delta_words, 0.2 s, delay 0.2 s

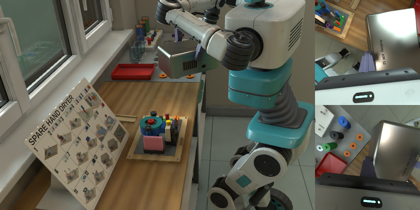R 68 554 1550, 3 100 -8, 37 -9 -92, 0. L 141 557 1379, -31 95 -4, -35 -8 93, 0. Base. Camera 764, -4 50 87, 100 8 0

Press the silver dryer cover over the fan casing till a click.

R right 2 up 1 near 4 tipnear 1 open 1 L left 2 up 3 away 4 tipaway 1 tipleft 1 B500500510
